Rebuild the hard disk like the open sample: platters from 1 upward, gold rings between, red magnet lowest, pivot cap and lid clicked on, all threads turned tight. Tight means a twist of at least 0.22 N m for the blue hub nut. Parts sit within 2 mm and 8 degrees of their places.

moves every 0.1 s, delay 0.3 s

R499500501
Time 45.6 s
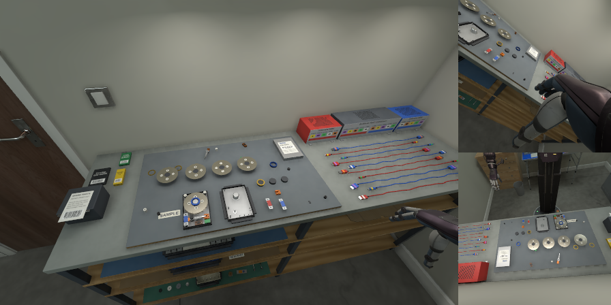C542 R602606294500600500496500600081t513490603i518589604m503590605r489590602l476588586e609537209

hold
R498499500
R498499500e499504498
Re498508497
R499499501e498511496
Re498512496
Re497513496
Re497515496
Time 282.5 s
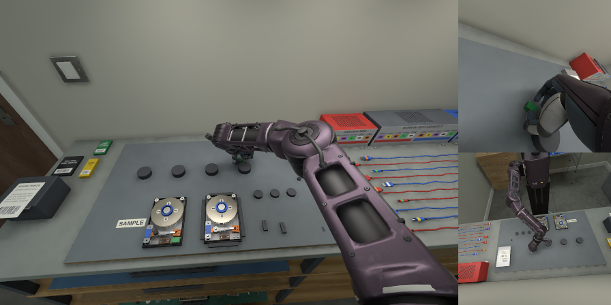C542 R511626377500600500570500572007t515525591i515554592m505537562r492534555l482533550e537556313

Rt500499500i500498500
Rt500500499i500498498
Rt501502498i500497497m501500498r500500498l500500498
Rm501500497
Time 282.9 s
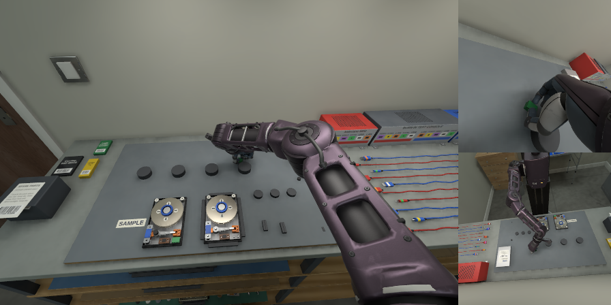C542 R511626377500600500570500572003t514527591i516549593m505537562r492534555l482533550e537556313

Rt501506498i501495498r500500497
R499498499m500500497l500500498
R499488498t500507497i501494498m500500497r500500498
R497478494500499500500t500508497i501493497r500500498l501500498
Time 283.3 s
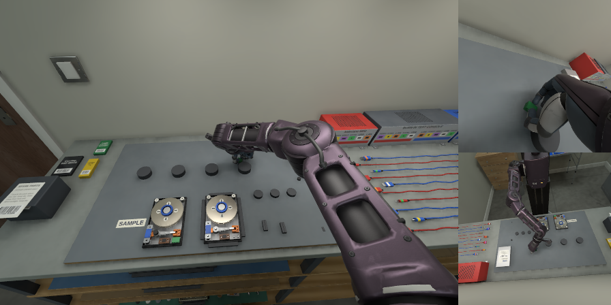C542 R511626377500600500570500572004t515526590i515548591m506537560r492534554l482533548e537556313

R492474482500497500500m500500497r500500498l501501498
R487475469500496500500t501508496i501492496r500500498e514471498
R483484463500495500500e506470497
R484494465500495500500m500500498r500500498l500500498e500476497
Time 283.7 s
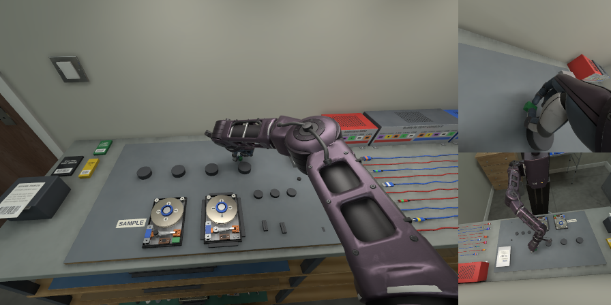C542 R510620375500600500569500573003t514527591i515548592m506537557r492533551l482533546e540550312

R490500478499497500500
hold
R499500498m500501498r500501499l500501499
hold
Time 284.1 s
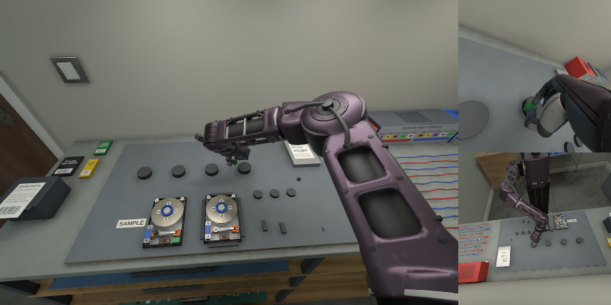C542 R504615361500600501563500577003t515527591i515548592m506537554r492533549l482534544e542541312

hold
hold
R499500499r499501499 B499497503
B498490511
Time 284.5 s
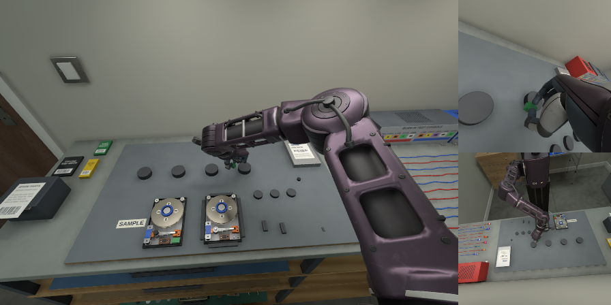C542 R504615360500600500563501577003t515527591i515548592m506538552r492534548l482535543e542541312

B495479523
B493468535
B491458545
B490450553
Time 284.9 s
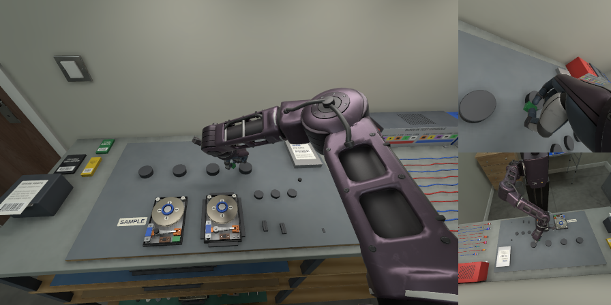C542 R504616360500600499563500577003t515527591i515548592m506538552r491535547l482535543e543541311

B489445559
B488441563
B488439566
B489439566
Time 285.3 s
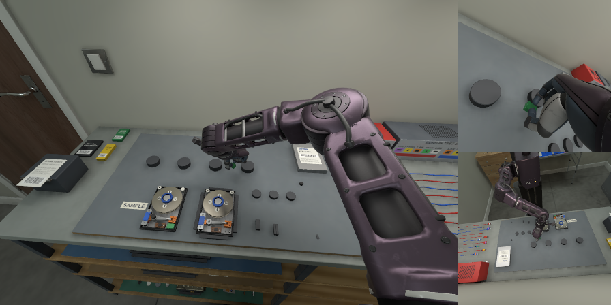C542 R504615360500600500563501577003t515527591i515548592m506538552r491535547l482535543e542541312

B489442563
B490447557
B491453551
B492460543
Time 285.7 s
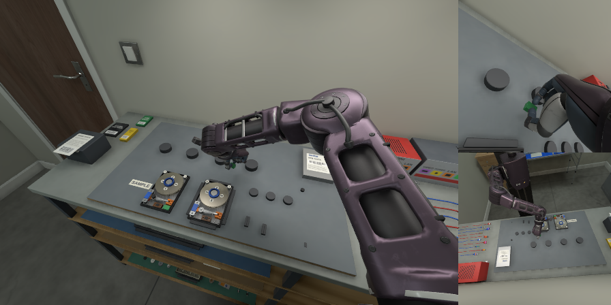C542 R503616360500600500563501577003t515527591i515548593m506538552r491535547l482535543e541541312

B493471532
B495482520
B498492509
hold
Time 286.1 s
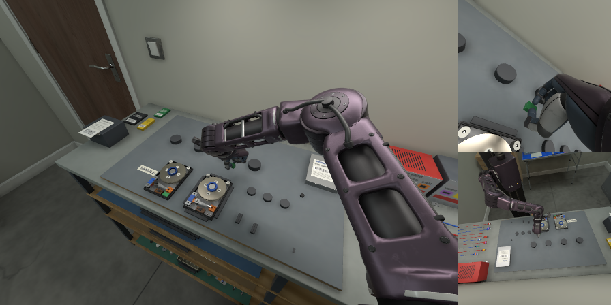C542 R503616360499600500563501577003t515527591i515548593m506538552r491535547l482535543e540541312

hold
hold
hold
hold
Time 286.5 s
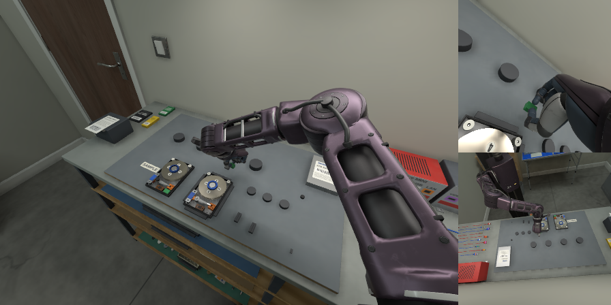C542 R503616360500600499563501577003t515527591i515548593m506538552r491535547l482535543e542541312

R499499499
hold
hold
hold
R495500489500499500500
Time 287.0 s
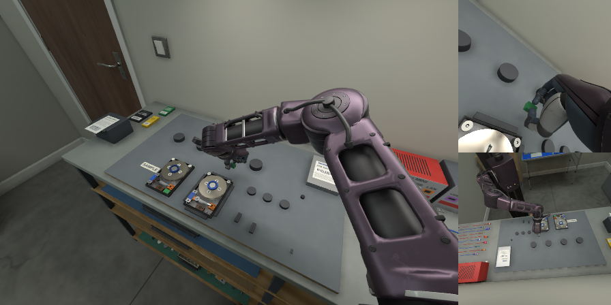C542 R504616360500600499563501577003t515527591i515548593m506538552r491535547l482535543e542541312

R490500478500497500500
R484500467500495500500e491484497
R481501458500494500500e486481496
R478502452500493499500e481481495
R477503449500493499500e476485495
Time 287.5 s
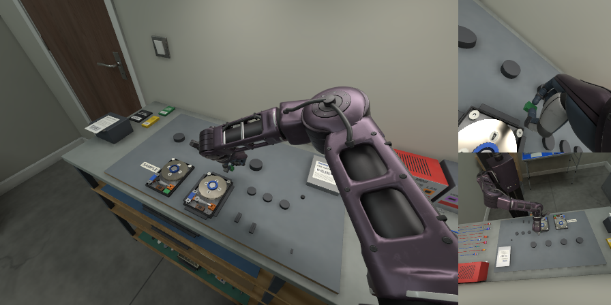C542 R501616354499600500561501579003t515527591i515548593m506538552r491535547l482535543e540538311

R478505452500493500500e477492496
R480508456500494500500e482504499
R486513469500496500500e489517503
R492517483499497500500e494520504
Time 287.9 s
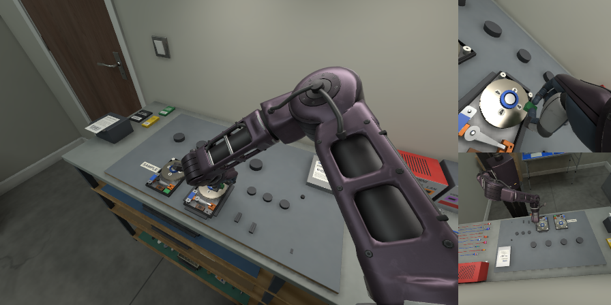C542 R492617334500600500552500585003t515527591i515548593m506538552r491535547l482535543e531532309

R496512493
R499504498
hold
hold
